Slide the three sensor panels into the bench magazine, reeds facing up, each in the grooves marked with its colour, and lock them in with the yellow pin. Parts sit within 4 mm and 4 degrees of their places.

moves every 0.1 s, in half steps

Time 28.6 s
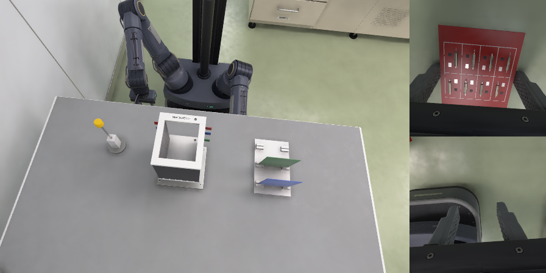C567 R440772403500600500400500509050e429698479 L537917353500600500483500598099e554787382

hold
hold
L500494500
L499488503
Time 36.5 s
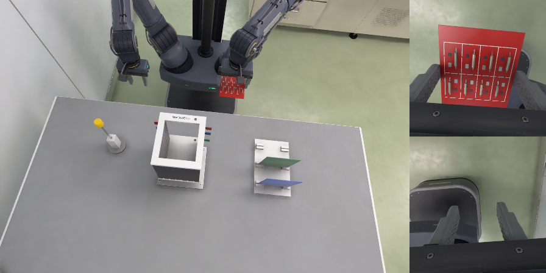C567 R440720403500600500400500509050e429648480 L537711398500600500400500509099e584646460

R501458502e500456500 L501458502e500456500
R501454502e500456500 L503454501e499456498
R501456502e500456500 L501456502e499456498
R501454502e500456500 L499454503e499456498
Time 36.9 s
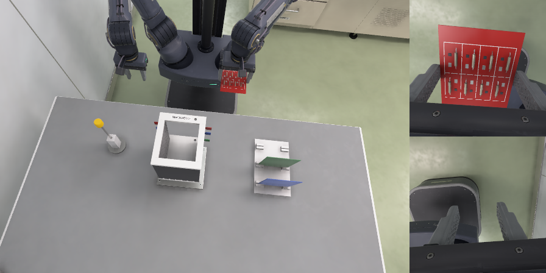C567 R440711403500600500400500509050e429639480 L537702398500600500400500509099e585637460

R501456502e500456500 L501456502e499456498
R500454500e500456500 L501454502e500456500
R501454502e500456500 L501454502e500456500
R501454502e500456500 L501454502e500456500
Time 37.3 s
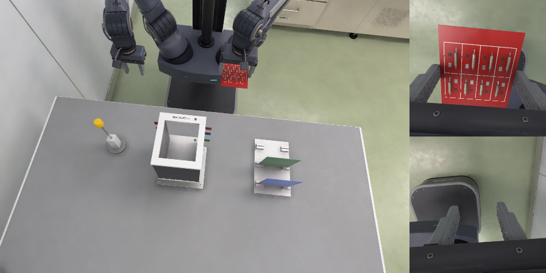C567 R440702403500600500400500509050e429630479 L537693398500600500400500509099e585628460

R501452502e500456500 L501452502e499454498
R501456502e500456500 L501456502e497456499
R501458502e500458500 L501458502e497456499
R501456502e500458500 L501456502e499456498
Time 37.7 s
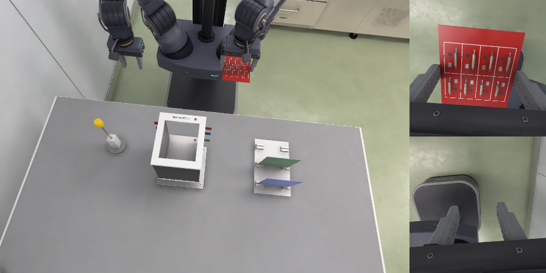C567 R440693403500600500400500509050e429621480 L537684398500600500400500509099e584618460

R501454502e500456500 L501456502e499456498
R501454502e500456500 L501454502e500456500
R501456502e500456500 L501454502e500456500
R501456502e500456500 L501456502e499456498
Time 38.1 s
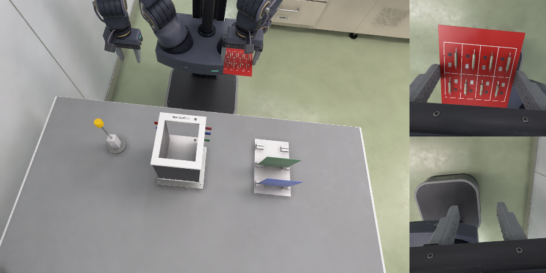C567 R440684403500600500400500509050e429611480 L537675398500600500400500509099e585609460

R501456502e502454499 L501456502e499456498
R501458502e502454499 L501458502e497454499
R501464502e501454497 L501462502e497454499
R500470500e501460497 L501470502e497460499
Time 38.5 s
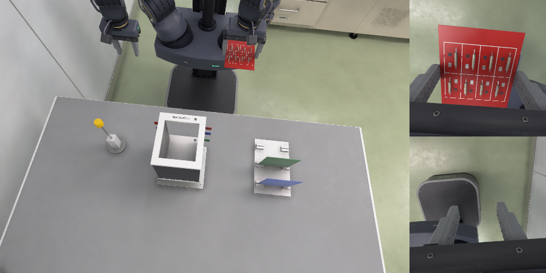C567 R440675403500600500400500509050e429602479 L536666398500600500400500509099e584600460

R501478502e501474497 L503478501e499474498
R501484502e500486500 L501484502e500486500
hold
hold
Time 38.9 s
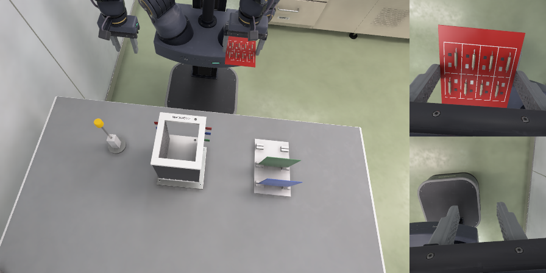C567 R440672403500600500400500509050e429598479 L537663398500600500400500509099e584596460

hold
hold
R501494502 L501496502
R501486502e500488500 L501486502e499488498
R501472502e500472500 L501472502e499472498
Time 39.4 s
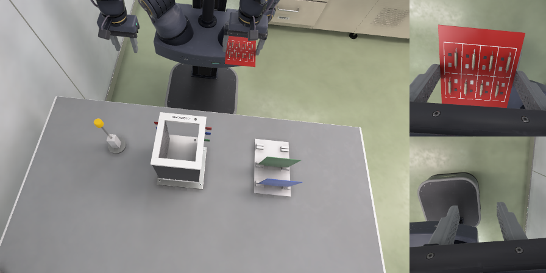C567 R440671403500600500400500509050e429597479 L537662398500600500400500509099e584595460

R501458502e500460500 L501456502e500460500
R501446504e499458503 L501446502e500458500
R501446502e499458503 L501446502e500458500
R501450502e498458501 L501450504e500458500
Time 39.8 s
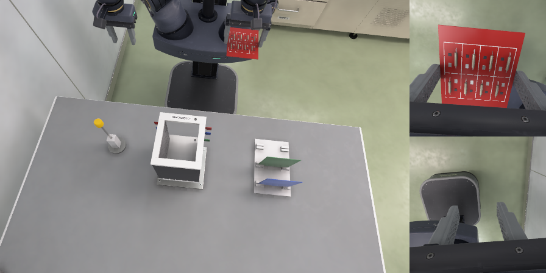C567 R440661403500600500400500509050e429589480 L537652398500600500400500509099e584587460

R501458502e500458500 L501458502e500458500
R501456502e500458500 L501456502e499458498
R501458502e500456500 L501458502e499456498
R501458502e502454499 L501458502e500456500
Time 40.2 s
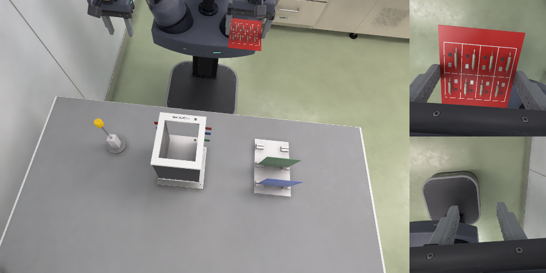C567 R440652403500600500400500509050e429580479 L537643398500600500400500509099e585578460

R501470502e503456497 L501470502e497456499
R501482502e501472497 L501482502e497472499
hold
hold
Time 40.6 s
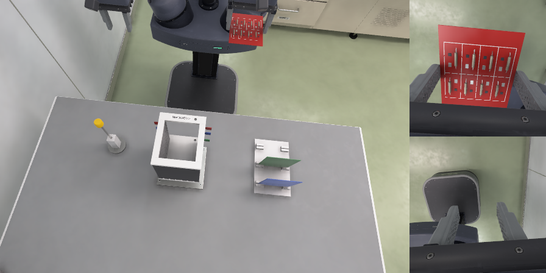C567 R440649403500600500400500509050e429574479 L537640398500600500400500509099e584572460

hold
hold
hold
B508500500
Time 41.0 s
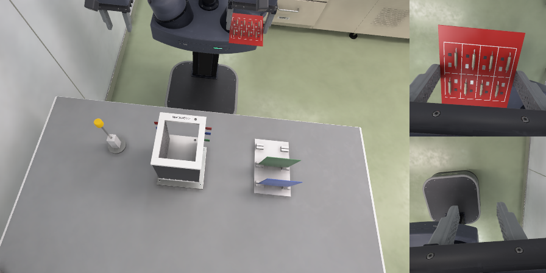C567 R440648403500600500400500509050e429574479 L537640398500600500400500509099e584572460

B522499501
B538498501
B549498502
B556498502
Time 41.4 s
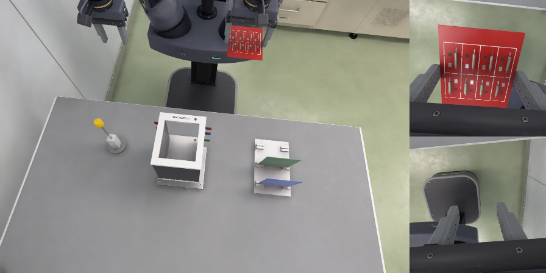C567 R438649386500600500400500509050e427574465 L535640382500600500400500508099e582572446

B553497502
B547497501
B534498501
B517500500
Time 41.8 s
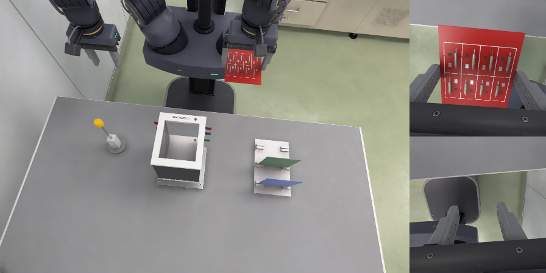C567 R436649368500600501400500508050e425574446 L532640364500600500400500508099e580572428

hold
hold
hold
hold
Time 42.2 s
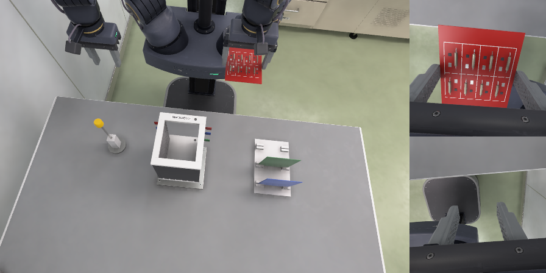C567 R436648369500600500400500508050e425574445 L533639365500600500400500508099e580572427

hold
hold
hold
R501498496 L494498496
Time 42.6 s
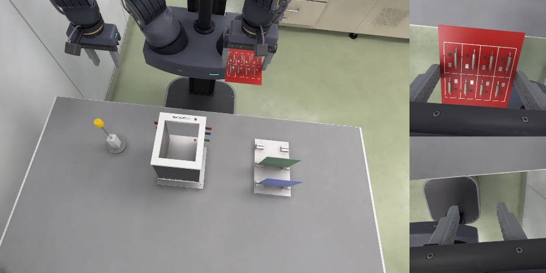C567 R436648369500600500400500509050e425574445 L533640364500600500400500508099e580572426

R499498485 L485498486
R497496472 L475496475
R498494461 L465496463
R498494450 L453494452
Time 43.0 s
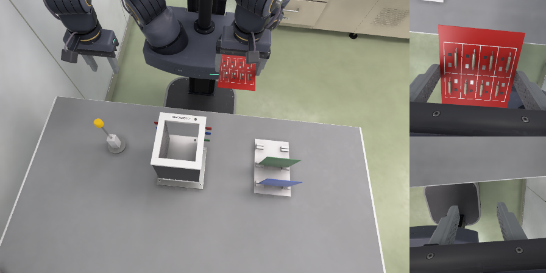C567 R436648362500600501400500509050e429573440 L527639358500600500400500508099e573571422

R498494442 L444494445
R496494438 L440494440
R495494441 L440496440
R497494440 L438496438
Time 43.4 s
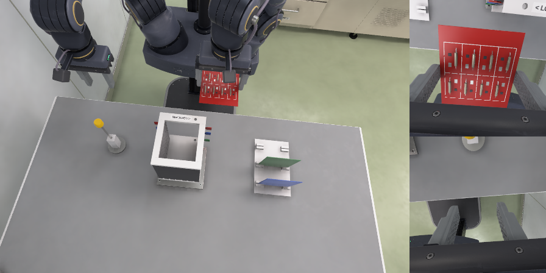C567 R435647349500600501400500509050e437572427 L514638345500600500400500508099e558571412

R496494438 L439498438
R496496438 L440500440
R497498440 L440502440
R496502438 L440508440
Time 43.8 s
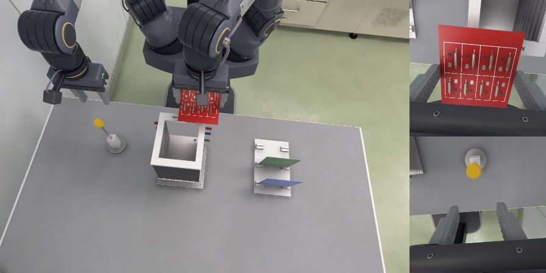C567 R434646336500600501400500509050e442574414 L501639332500600500400500508099e544576400

R498508442 L443514443
R497516453 L453520452498502501500
R499522466 L465522463
R500520481 L479522480
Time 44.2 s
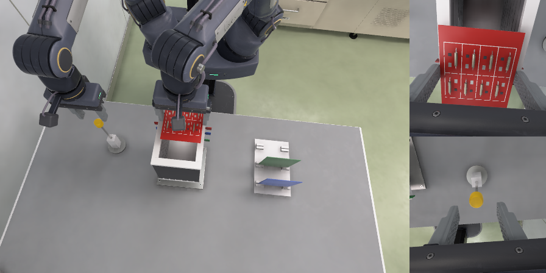C567 R433650326500600501400500508050e445578403 L492643322500600500400500509099e534583390

R502516493 L491520490
R501508502
L501502502
R501498502
hold
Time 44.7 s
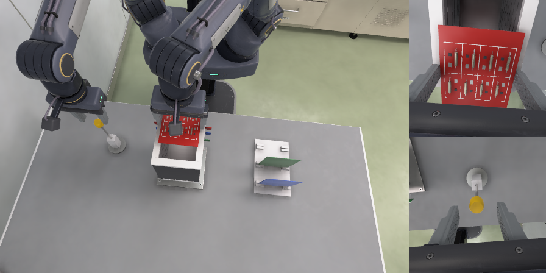C567 R433652326500600500400500508050e445579402 L491645321500600499400500509099e532584388

hold
hold
L503500503
R503498501 L504500505
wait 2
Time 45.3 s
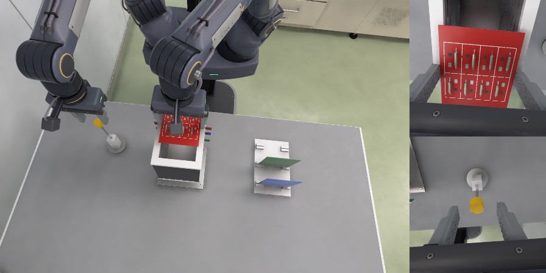C567 R433652325500600500400500508050e445579402 L491645322500600499400500509099e533584389

R503498503
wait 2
L501502502
L501504502502500499500
L503506501
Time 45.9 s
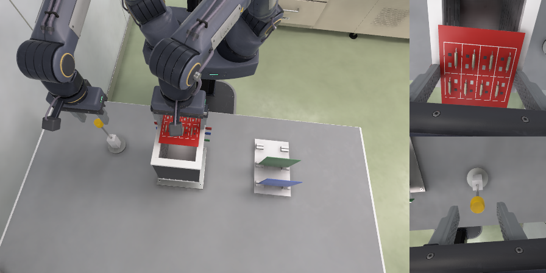C567 R433652326500600500400500508050e445579402 L491646322500600500400500509099e532584388

L503504501
L503504503
L501504504
L501504502
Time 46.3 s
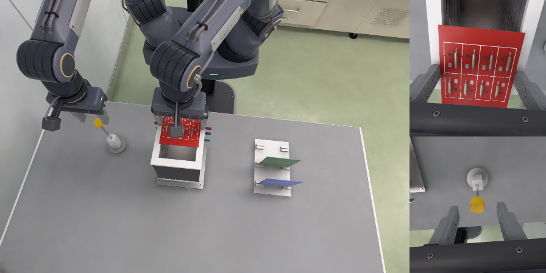C567 R433652326500600500400500508050e445579402 L491648322500600500400500509099e532584388

L501502502
L501498502
hold
hold
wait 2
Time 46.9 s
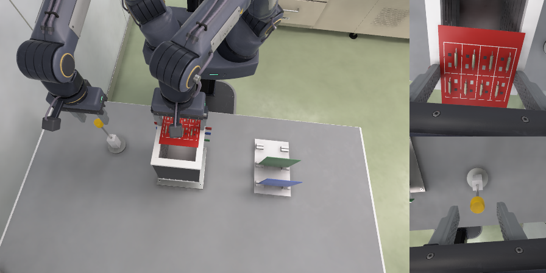C567 R433652326500600500400500508050e445579402 L491648322500600500400500509099e532585388

hold
L503498501500500500514
hold
hold
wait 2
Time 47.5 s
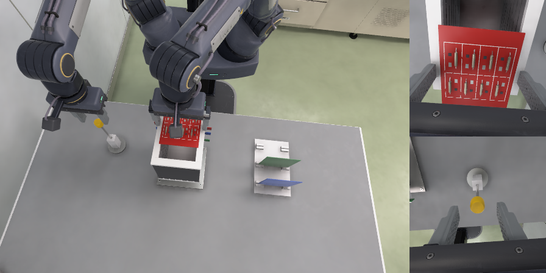C567 R433652326500600500400500508050e445579402 L491647322500600501400500509110e532585388

L501488504
L501476504
L504462507492506496500
L506454511484514489500
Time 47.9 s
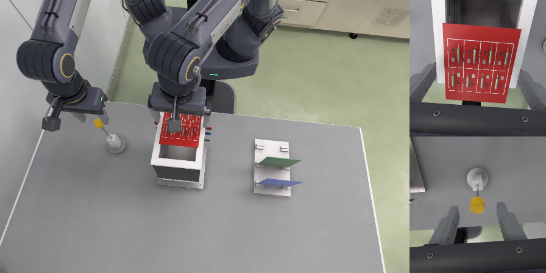C567 R433652325500600500400500508050e445579402 L491642322502600497401502512110e533584389

L508458518474524477500
L511472526465534470500
L513484534459538465500
L513488538456540464500
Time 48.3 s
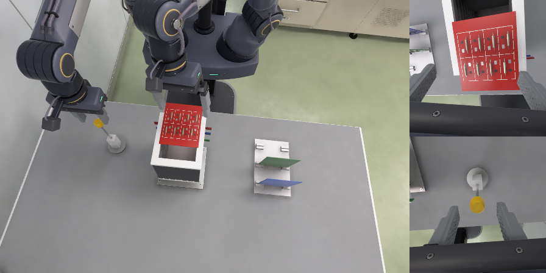C567 R433652326500600500400500508050e445579402 L493637327519593469409529531110e533577402

L511492541456538464500
L509498541459538465481
L507504542459538465500
L506510542456540464465
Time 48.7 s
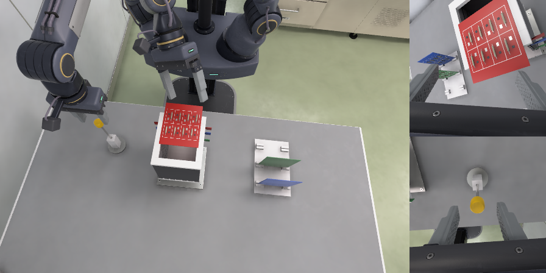C567 R433652326500600500400500508050e445579402 L495637336527572437431561540096e537572418

L506514536457538466500
L503518535457538466470
L501520529457538466500
L499522523458538463481
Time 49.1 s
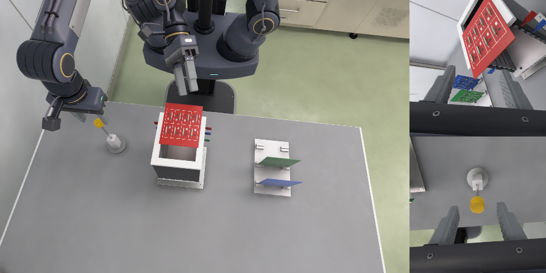C567 R433652326500600500400500508050e445579402 L495641342520542412460586532052e536571430

L498522513458538463500
L496522508456538464486
L494518500460538467500
L492516496462536468500
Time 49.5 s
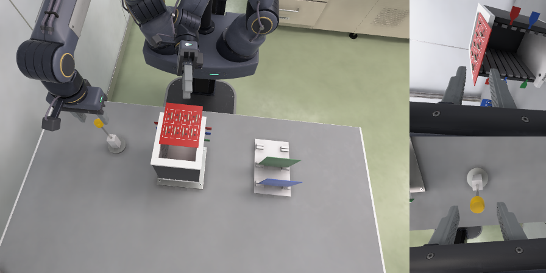C567 R433652326500600500400500508050e445579402 L494646343501511401490599511030e524575436

L492512490471528476500
L493508485480518485500
L496502489
hold
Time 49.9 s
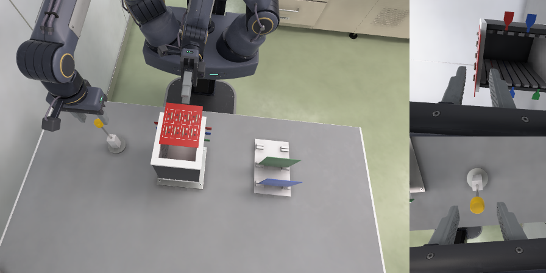C567 R433652325500600500400500508050e445579402 L492648340491500400500600500030e514580434

hold
hold
L502498493
L499498485499500498489
L499500477
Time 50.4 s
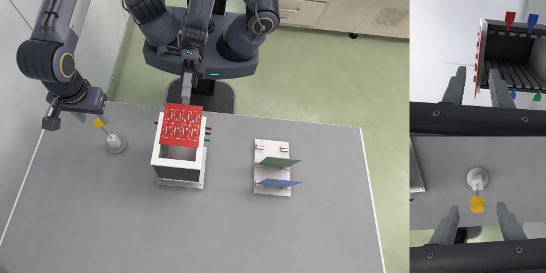C567 R433652326500600500400500508050e445579402 L492647338491500400500600500030e513580433

L497500472500500500484
L499498473
L502498480500500500500
L501498491
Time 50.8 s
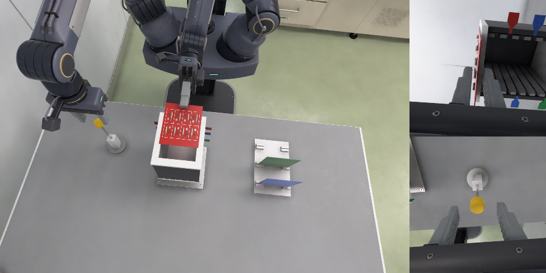C567 R433652326500600500400500508050e445579402 L492648333491500400500600500014e512581429

hold
hold
L501498504500500500486
hold
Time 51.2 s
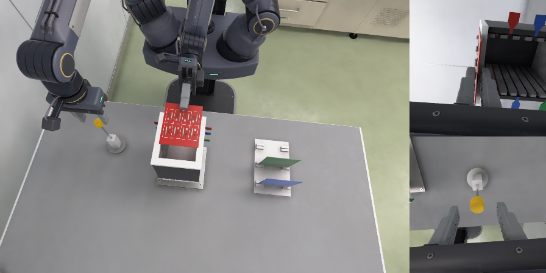C567 R433652326500600500400500508050e445579402 L492647332491500400500600500001e512581429

hold
hold
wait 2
L504496511
L504492524e509494520
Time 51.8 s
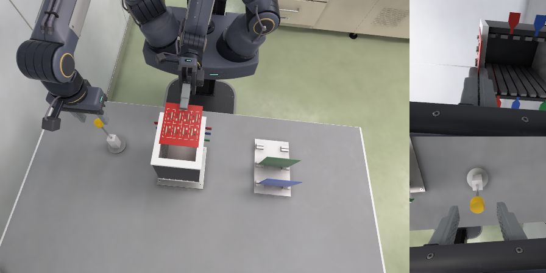C567 R433652326500600500400500508050e445579402 L492647333491500400500600500000e513580429

L506490544e514492535
L507492559e518490542
L508494569e527488537
L509496571e535484522
